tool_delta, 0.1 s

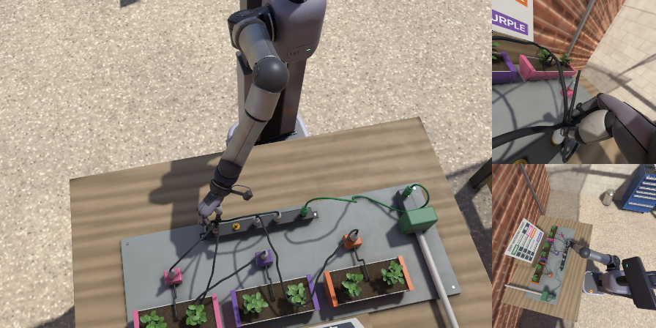R -101 1339 460, 12 93 -34, -83 -9 -55, 5, tips 12 29 105, 21 46 106, 5 46 106, -8 34 54. Base. Camera 2263, 0 90 44, 100 0 0

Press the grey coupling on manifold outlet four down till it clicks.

R497498510501499500495t501511497i498494498m499495498r500500499
